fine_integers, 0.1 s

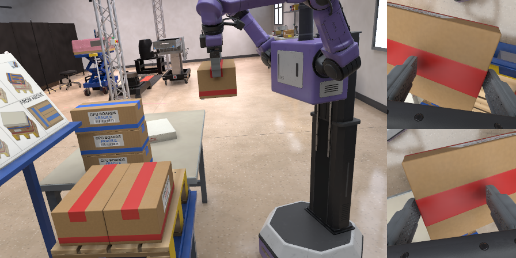R 462 7 429, 12 32 -94, 34 88 34, 94. L 527 175 429, -13 -32 -94, 33 88 -35, 94. Base. Camera 874 1180 565, -22 -92 -32, -96 26 -9
46157,717,42904,5538,29843,5278,9400,52679,17453,42865,-5509,-29739,5310,9400,0,0,0

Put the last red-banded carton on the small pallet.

47872,-3456,43463,2642,30298,6219,9400,50635,11957,43427,-2680,-30357,6168,9400,-7,-1,-1
